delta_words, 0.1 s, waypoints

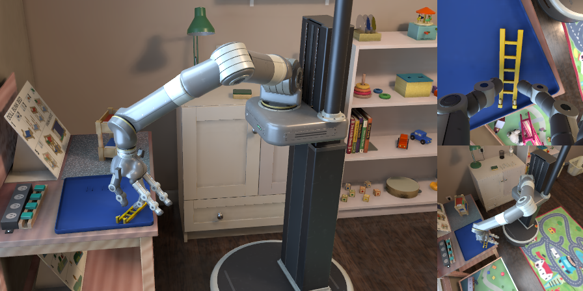R -282 880 1444, 0 100 1, 92 1 -38, 20, tips 0 -23 176, 30 125 157, 0 21 178, -30 125 157. Base. Camera 933, 0 42 91, 100 -1 0

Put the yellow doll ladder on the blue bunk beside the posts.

R down 3 tipaway 0 open 1t500499500i500499500m500500501r500500500 B500500500
